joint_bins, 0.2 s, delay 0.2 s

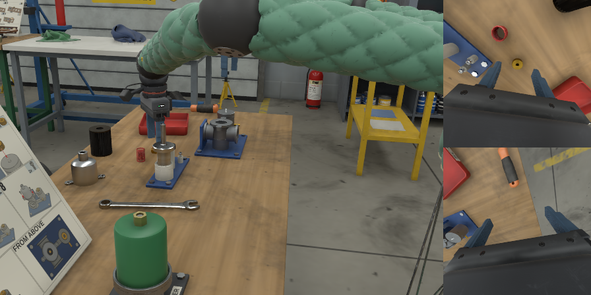R joints 99 56 -95 96 -85 92 -140, 822 -379 161, 0 0 -100, 0 -100 0, 110. L joints 103 21 -116 79 106 -71 97, 908 42 43, 0 0 -100, 69 -72 0, 64. Torso joints 563. Camera 399 1098 467, 27 -89 -36, -95 -30 2

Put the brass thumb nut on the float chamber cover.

128 128 128 128 128 128 128 255 128 128 128 128 128 128 128 149 128
